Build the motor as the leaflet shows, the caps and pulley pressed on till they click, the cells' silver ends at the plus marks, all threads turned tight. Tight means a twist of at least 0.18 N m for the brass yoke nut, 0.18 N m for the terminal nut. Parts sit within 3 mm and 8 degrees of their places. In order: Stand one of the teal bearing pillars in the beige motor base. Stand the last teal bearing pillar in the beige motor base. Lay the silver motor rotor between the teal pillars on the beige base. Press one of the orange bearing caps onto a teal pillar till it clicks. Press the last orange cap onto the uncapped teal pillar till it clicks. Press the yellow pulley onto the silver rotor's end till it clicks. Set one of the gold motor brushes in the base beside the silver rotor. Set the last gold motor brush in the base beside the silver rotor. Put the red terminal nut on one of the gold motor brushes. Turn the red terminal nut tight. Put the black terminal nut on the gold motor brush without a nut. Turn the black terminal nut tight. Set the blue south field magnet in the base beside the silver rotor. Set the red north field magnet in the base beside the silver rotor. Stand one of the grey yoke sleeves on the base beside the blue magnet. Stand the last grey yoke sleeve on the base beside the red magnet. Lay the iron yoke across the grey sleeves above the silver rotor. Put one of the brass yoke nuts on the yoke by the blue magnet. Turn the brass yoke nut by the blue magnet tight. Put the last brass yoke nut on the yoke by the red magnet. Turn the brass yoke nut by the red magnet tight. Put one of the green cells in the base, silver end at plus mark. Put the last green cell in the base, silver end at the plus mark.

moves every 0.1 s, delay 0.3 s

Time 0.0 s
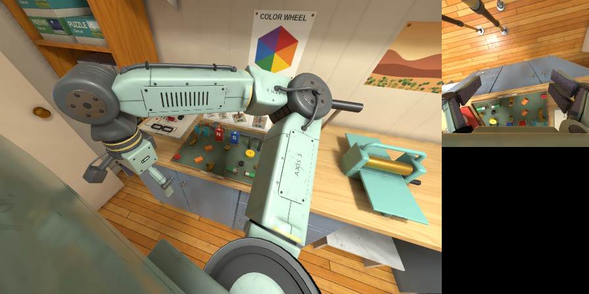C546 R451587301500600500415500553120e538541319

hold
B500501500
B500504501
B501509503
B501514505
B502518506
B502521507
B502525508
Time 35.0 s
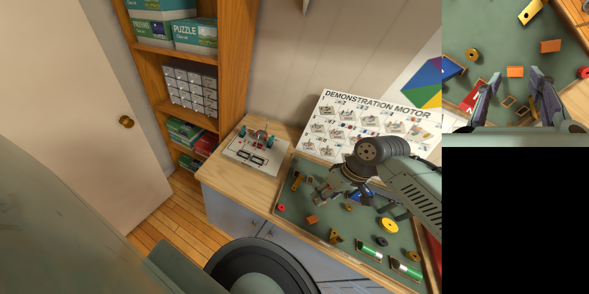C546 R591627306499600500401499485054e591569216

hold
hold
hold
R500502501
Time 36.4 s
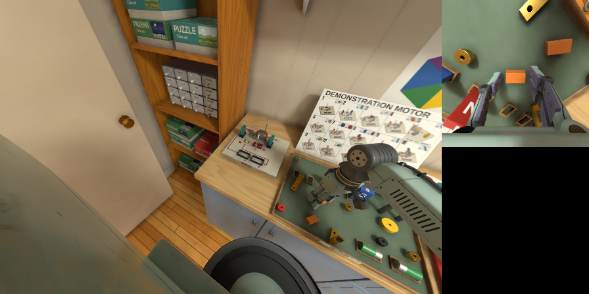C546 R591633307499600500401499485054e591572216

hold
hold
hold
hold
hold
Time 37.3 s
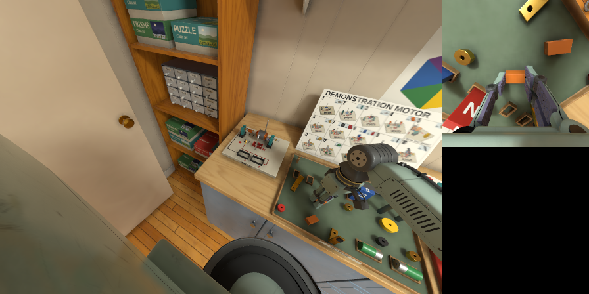C546 R591633307499600500401499485036e591572216

R498483502
R493470510500497500500
R486460520500494500500e503477522
R476455535500491500500e505473538
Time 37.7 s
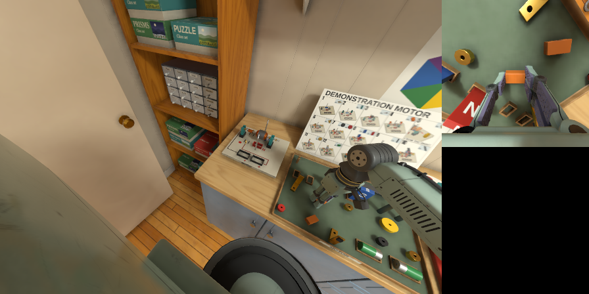C546 R591629307500600500401500485036e591571217

R468455546500488500500e504474552
R465458551500486500500e501476559
R463462553500485500500e497480562
R463477552500486500500e493486561
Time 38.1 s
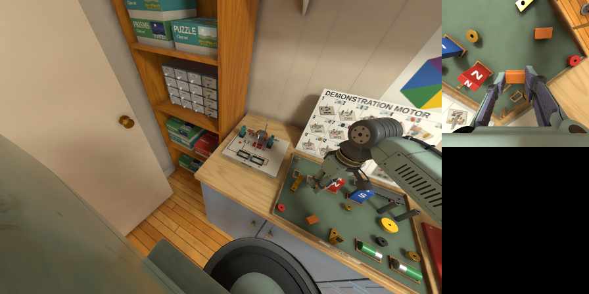C546 R583614318500600500403500475036e593561232

R463490553501486500500e490493560
R464498553501486500500e487497558
R463501553501486500500e483500558
R464502552501486500500e479501556
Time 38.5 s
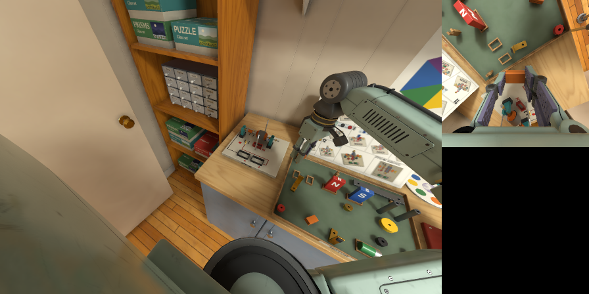C546 R567600342500600499411499454036e591554259

R463501554501486500500e474502556
R464501554501486500500e469502555
R464502552501486500500e465503552
R464505553501486499500e461505549
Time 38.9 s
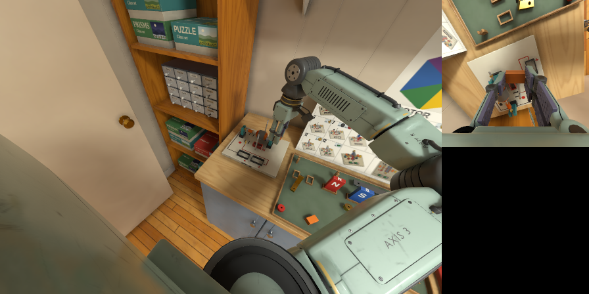C546 R549600368499600499425499434036e582554285

R466511551501486499500e459508545
R473522541501489500500e467513534
R480531531502492500500
R491527517502496500500
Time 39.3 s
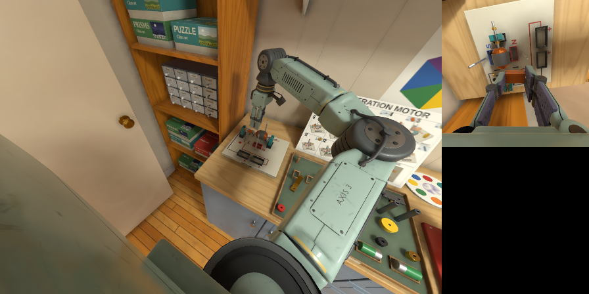C546 R536601388499600499438499421036e565556308

R498517506
R502508501
R501504500500500500500
hold
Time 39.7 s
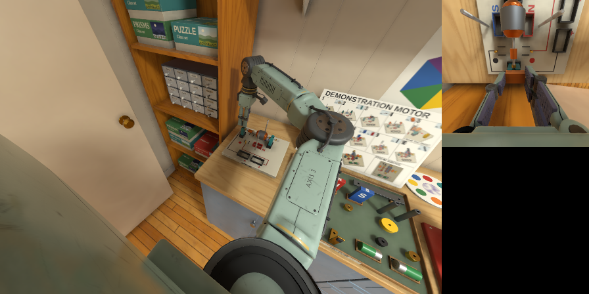C546 R528611399499600500447499415036e558561315

hold
hold
R501500500
hold
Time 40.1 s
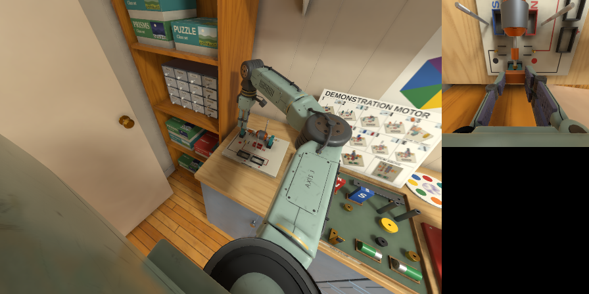C546 R529612399499600500447500416036e559562315

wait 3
R501501500
R501503500
R500504500
R500504500
R500504500
R500505500
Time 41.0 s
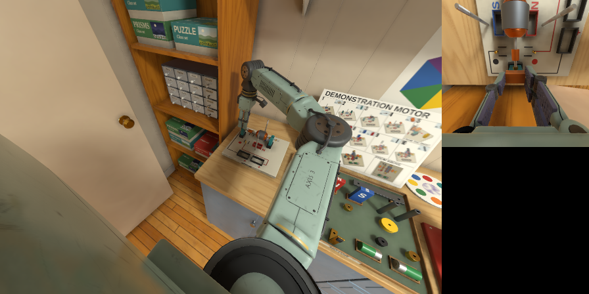C546 R529613399499600500446499416036e559563315

R500505500
hold
R500501500
hold
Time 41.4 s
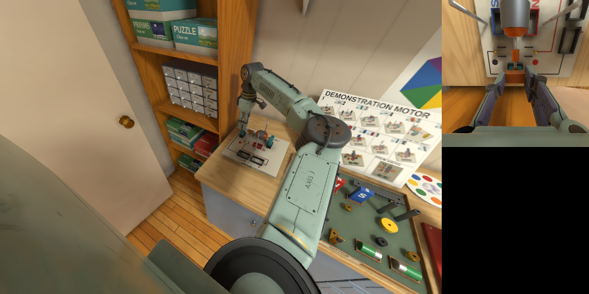C546 R529615399499600500447500416036e559564315

hold
R500505500
R500508500
R500511500
R501513500
R501516500
R501518500
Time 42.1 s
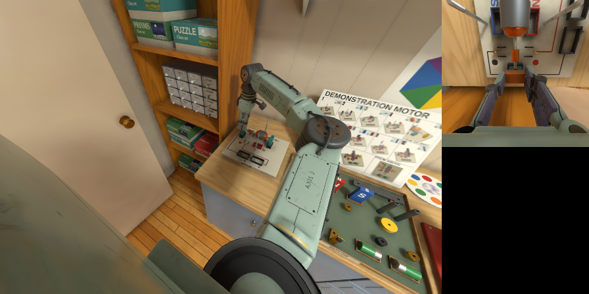C546 R529616400499600500446500416036e559564315

R501515500
R501511500e500500501
R501507500
R501503500
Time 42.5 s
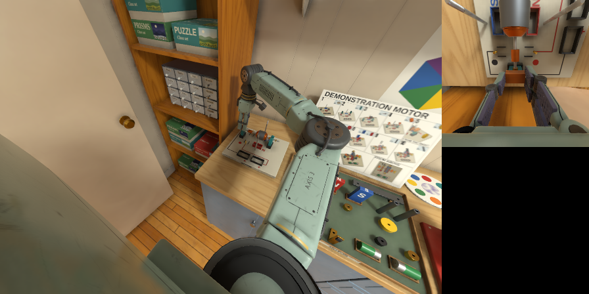C546 R529616400499600501447500416036e560565315

R501502500
hold
hold
R500502500500500499510
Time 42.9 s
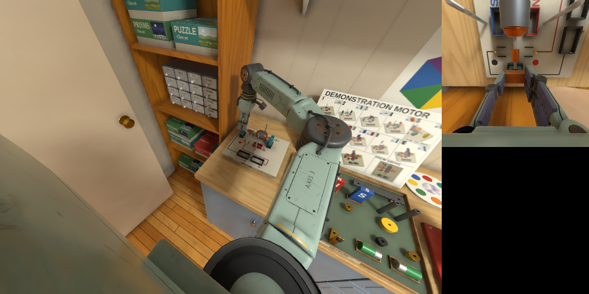C546 R529615399499600500447500415036e559563315

R500502500500500499508
hold
hold
hold
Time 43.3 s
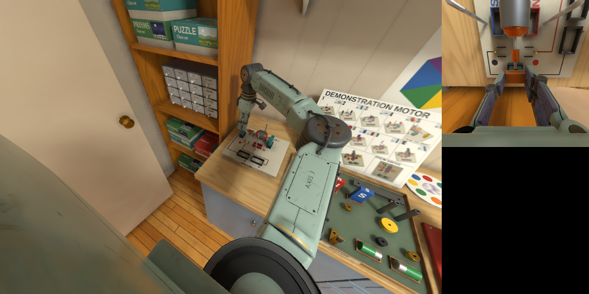C546 R529616399500600500446500416043e559563315

hold
R501493500
R501485498
R504473490500501500500
R509465480500504500500e513480485
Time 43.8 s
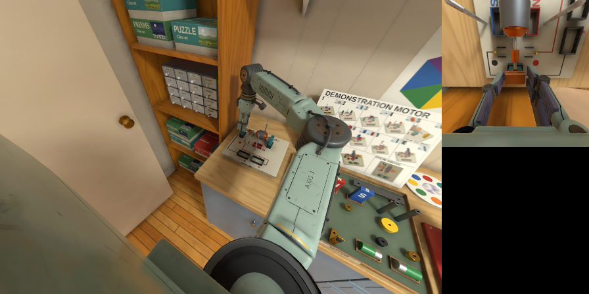C546 R529615399500600500447500416044e559563314

R516471465500507501500e527482472
R521485453500509501500e537489462
R526494446499510500500e541495453
R525498444499510500500e537496451
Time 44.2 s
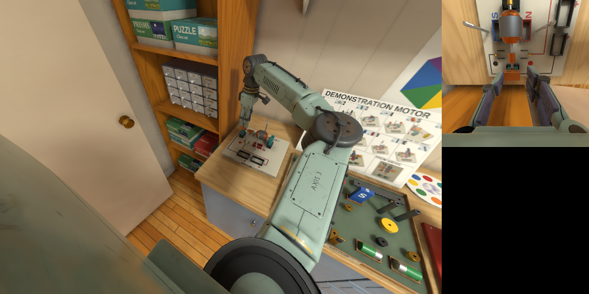C546 R532603391500600501442500419044e565556307

R525501443499511500500e534497447
R525501444499511501500e529498447
R526500443499511501500e525500445
R526500443498511501500e521500443
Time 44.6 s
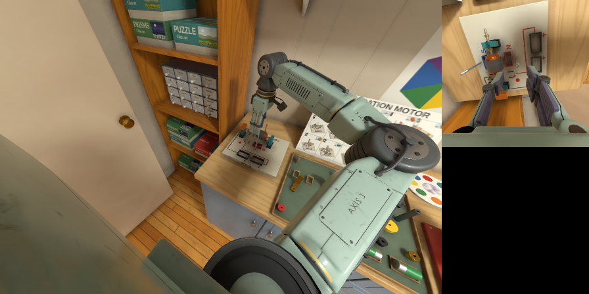C546 R542601369500600501432501427044e582554285

R526501443498511500500e517502442
R525501444499511500500e513503440
R526501443499511501500e509505436
R526503443499511501500e504506436
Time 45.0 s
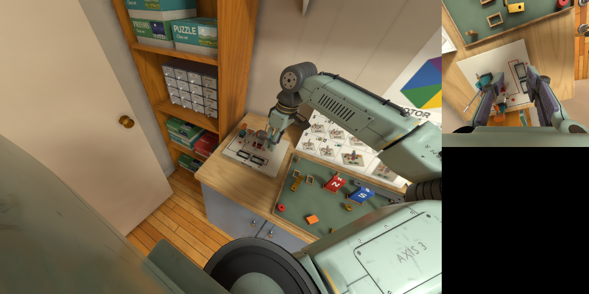C546 R552601345500600501420500439044e591554260

R526512443499511500500e500512435
R526521443499511500500e496519434
R525533443499511501500e490523434
R524540448499510500500
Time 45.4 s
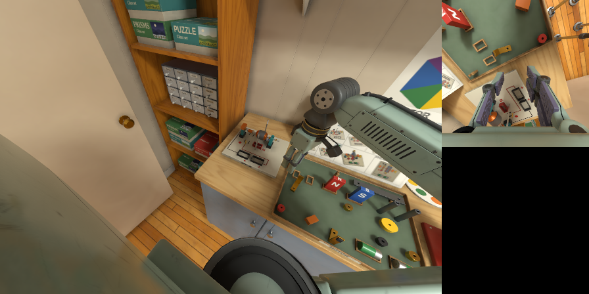C546 R564603317500600501411501455044e593557232

R519541458499508500500
R513537470499506500500
R507526484
R502514495
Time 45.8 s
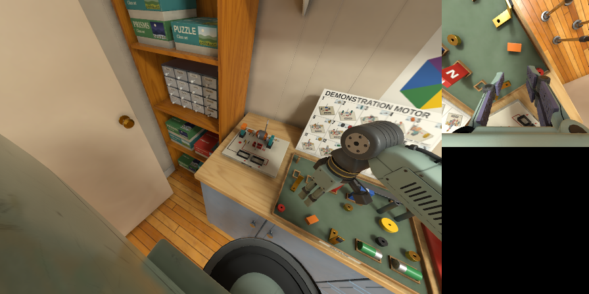C546 R573617296500600501405500468044e587569205

R501505499
R500502500
hold
hold
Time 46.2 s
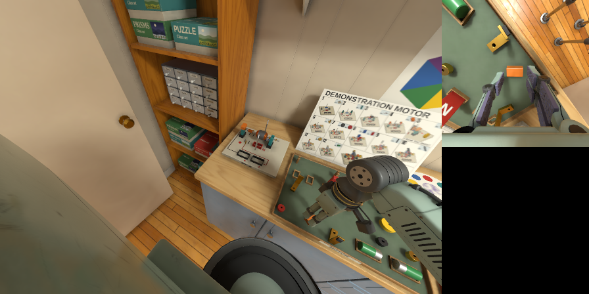C546 R576626290500600500404500471044e585574201

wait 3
R500502501500501500503
R500506502500501500509
R500511503
R500513503e501503501
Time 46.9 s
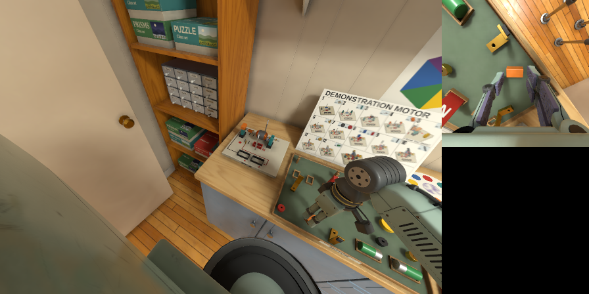C546 R576627290500600500404500471044e585574201

R500512502
R500509501
R499505501
hold
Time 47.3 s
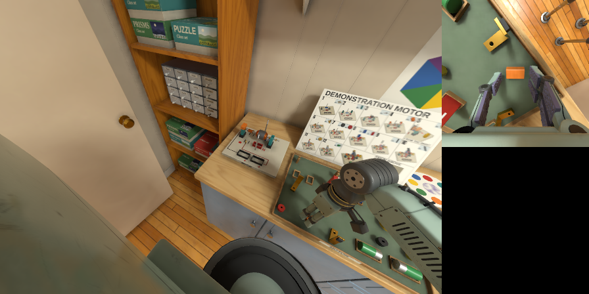C546 R576631291500600500404500472053e585575202

R500500500
R500500500500500500473
hold
R500500500
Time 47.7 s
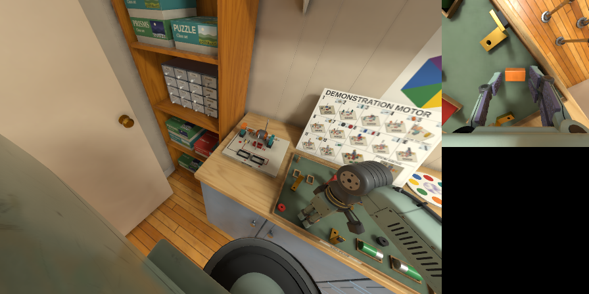C546 R576633292500600500404500472053e586575202

hold
hold
hold
hold
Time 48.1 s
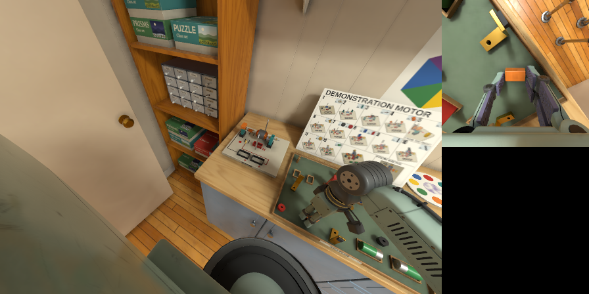C546 R576633292500600500404500472036e586575202

hold
hold
hold
R500492503
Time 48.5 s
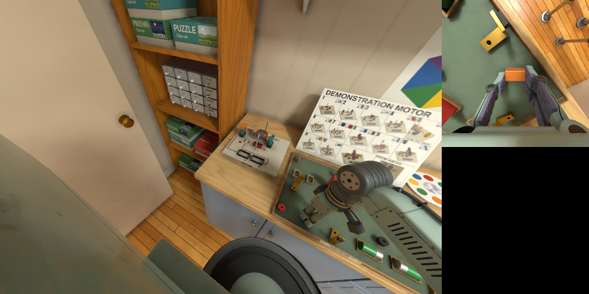C546 R576632292500600500404500472036e586575202

R499483508500499500500
R495470523500495500500
R492460539500490500500e516477544
R490458552500487500500e516472559
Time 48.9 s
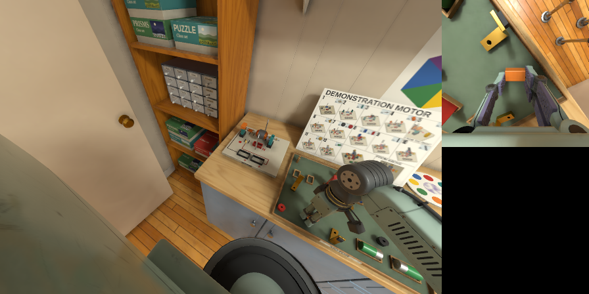C546 R576630293500600500404500472036e586574204

R489463560500486500500e513476567
R487477563500485500500e508485568
R487489564501485500500e503492567
R487498563501485500500e498498565
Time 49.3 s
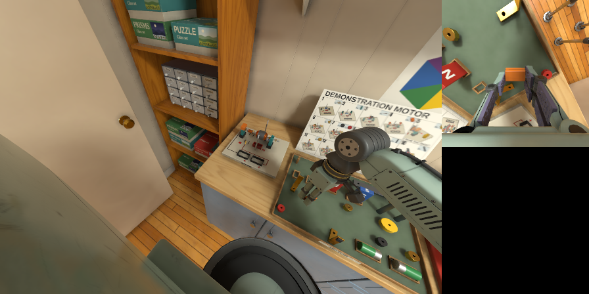C546 R572615311500600499410499457036e593564228

R488501563501485500500e494501562
R488502563501485499500e489501561
R488501564502485499500e484500560
R488501562502485500500e480501557
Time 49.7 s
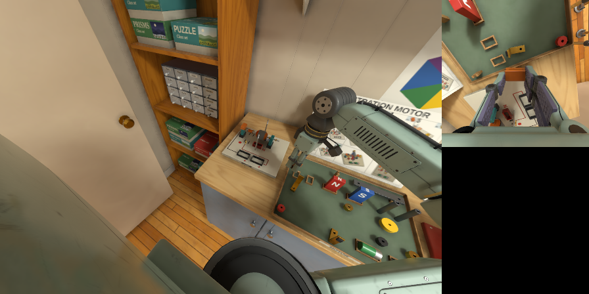C546 R567610339499600499422498438036e593562257

R489501560501486500500e476502555
R491504549501489499500e478503543
R494505537501491499500e482503531
R498506520501495499500
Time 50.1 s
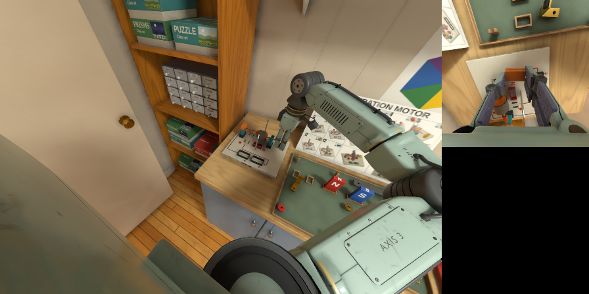C546 R562610366499600499438498422036e585562284

R500506507
R502505501
hold
hold
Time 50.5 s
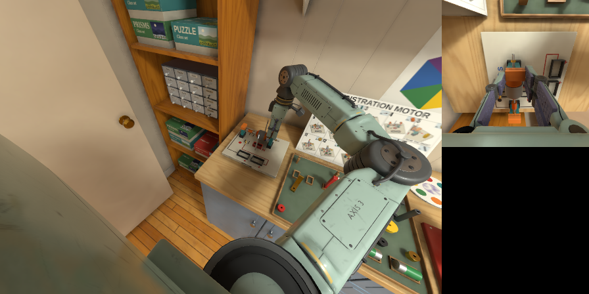C546 R559611380500600499446499416036e580563293

R500500500
hold
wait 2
R500501500
R499502500500499500500
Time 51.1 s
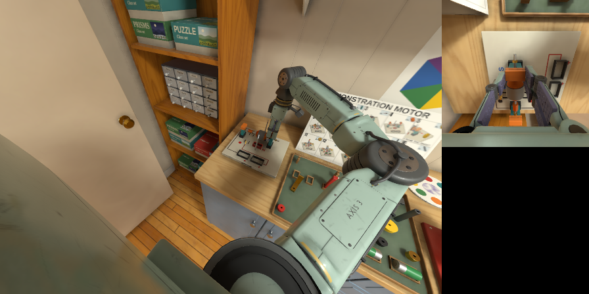C546 R560612380500600500446499416036e580564293

R498503500
R499503500
R500504500
R500505500
R500505500
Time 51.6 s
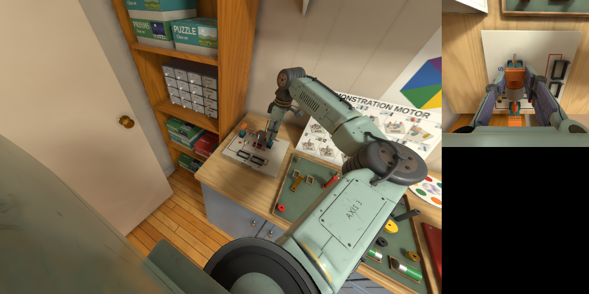C546 R559613380500600500447500415036e580564293

R500504500
R500503500
hold
hold
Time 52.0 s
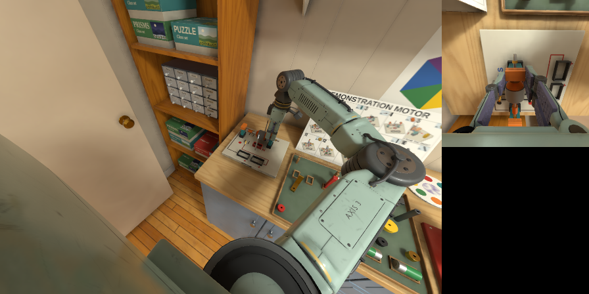C546 R559615380500600500447500415036e580565293

R500504500
R500507500
R500510500
R500513500
R500516500
R500518500
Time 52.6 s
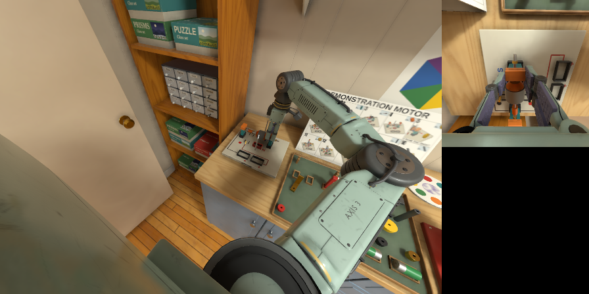C546 R559616380500600500447500415036e580566293

R500515500
R500510500
R500506500
R500502500e501498497
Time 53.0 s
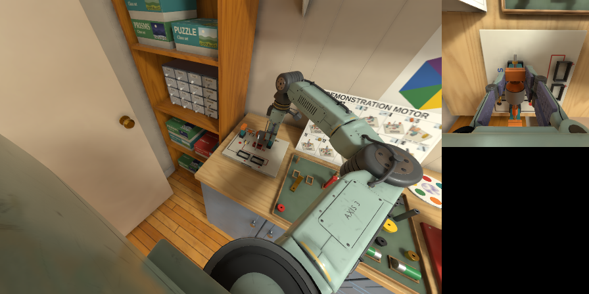C546 R560616381500600500447500415036e580567294

hold
hold
R500500500
hold
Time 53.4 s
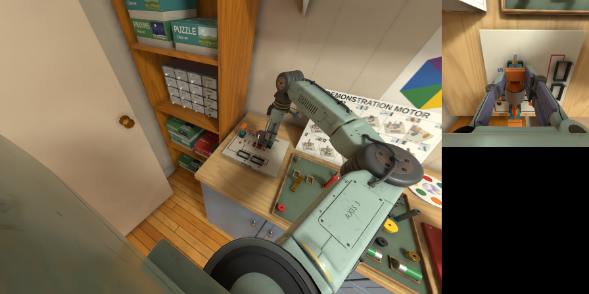C546 R559616380500600500447500415036e580565293

hold
hold
R500500500500500500510
R500500500500500500507
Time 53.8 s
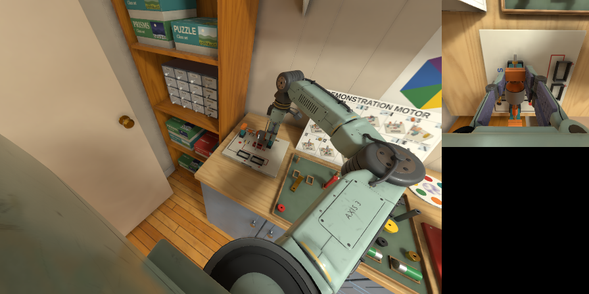C546 R559616380500600500447500415036e580565293

hold
hold
hold
hold
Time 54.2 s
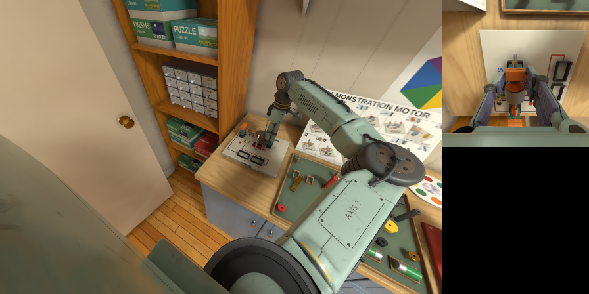C546 R559616380500600500447500415043e580565293

R500494500
R502487498500501500500
R508483490501506499500
R517484480502512499503
R527490468503518498500e520492461
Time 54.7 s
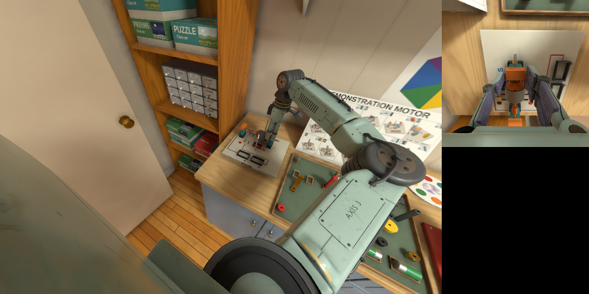C546 R560613380500600500447500415043e580564293

R537496457504524497505e524493448
R541499452505528497500e523496442
R541500451505528498504e519500441
R541501451505528498500e514500440
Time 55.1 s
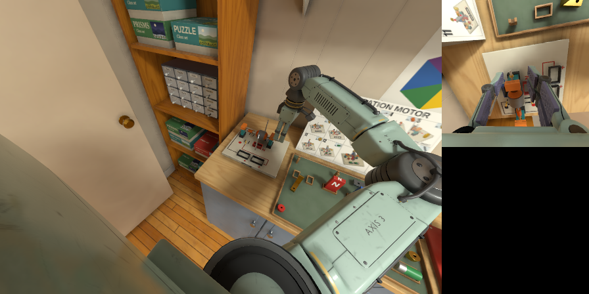C546 R571608366504600504426506433049e588561276

R541501451505528498505e509500441
R541500451506528499500e505502440
R542500449507528499504e501504439
R541500451507527499500e496503442
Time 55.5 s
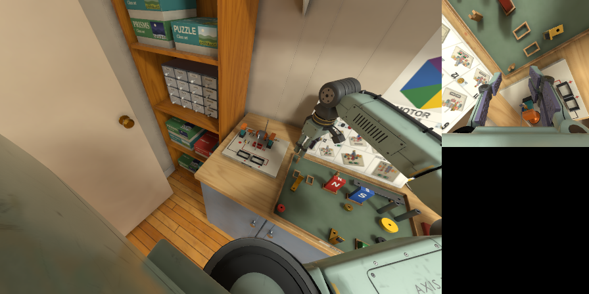C546 R588608345511599510406513470056e594561250

R541500451507528500500e493506445
R541500452508527500500e490509447
R542500450509527500500e487510450
R541500451509527501500e485511454
